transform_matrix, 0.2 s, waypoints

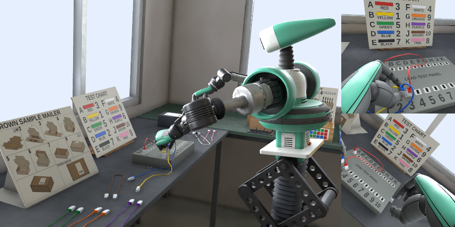R 493 -159 203, -2 14 -99, 93 37 3, 9, tips 16 30 124, 15 64 125, 7 44 74, -10 40 66, -22 40 60. L 499 121 89, 16 -63 -76, -97 -25 1, 2, tips 13 -35 124, 16 -59 125, 7 -45 64, -11 -43 57, -22 -41 53. Base. Camera -427 1721 635, 49 -85 -21, -86 -51 6
right matrix: -0.371 0.928 -0.023 0.493 0.918 0.371 0.143 -0.159 0.141 0.032 -0.989 0.203; gripper: 0.009; thumb: 0.016 0.030 0.124; index: 0.015 0.064 0.125; middle: 0.007 0.044 0.074; ring: -0.010 0.040 0.066; little: -0.022 0.040 0.060
left matrix: 0.192 -0.969 0.157 0.499 -0.734 -0.248 -0.632 0.121 0.652 0.006 -0.759 0.089; gripper: 0.002; thumb: 0.013 -0.035 0.124; index: 0.016 -0.059 0.125; middle: 0.007 -0.045 0.064; ring: -0.011 -0.043 0.057; little: -0.022 -0.041 0.053
base: 0.000 0.000 0.000

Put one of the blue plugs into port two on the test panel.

right matrix: -0.371 0.928 -0.023 0.493 0.918 0.371 0.143 -0.158 0.141 0.032 -0.989 0.203; thumb: 0.016 0.031 0.124; index: 0.016 0.063 0.125; little: -0.021 0.040 0.059
left matrix: 0.204 -0.966 0.157 0.498 -0.721 -0.256 -0.644 0.128 0.663 0.018 -0.749 0.082; gripper: 0.000; thumb: 0.014 -0.041 0.122; index: 0.016 -0.054 0.124
